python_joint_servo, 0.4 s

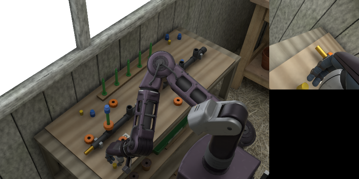R joints 108 7 -122 132 49 -74 126, 374 54 930, 0 0 -100, 98 19 0, 17, tips 13 25 105, 20 54 106, 5 54 106, -8 34 56, -18 33 50. Torso joints 662. Base. Camera -64 437 1960, 45 -50 -74, -74 -67 1
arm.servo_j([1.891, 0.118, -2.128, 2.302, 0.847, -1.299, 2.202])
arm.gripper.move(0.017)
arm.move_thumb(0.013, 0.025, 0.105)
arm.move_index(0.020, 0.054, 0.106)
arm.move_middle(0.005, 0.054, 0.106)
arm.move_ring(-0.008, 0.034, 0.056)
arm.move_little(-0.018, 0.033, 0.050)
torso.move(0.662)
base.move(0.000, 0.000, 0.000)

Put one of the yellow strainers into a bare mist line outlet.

arm.servo_j([1.850, 0.101, -2.148, 2.279, 0.808, -1.306, 2.213])
arm.gripper.move(0.000)
arm.move_thumb(0.013, 0.033, 0.103)
arm.move_index(0.019, 0.048, 0.104)
arm.move_middle(0.005, 0.048, 0.104)
arm.move_ring(-0.008, 0.034, 0.055)
arm.move_little(-0.018, 0.033, 0.049)
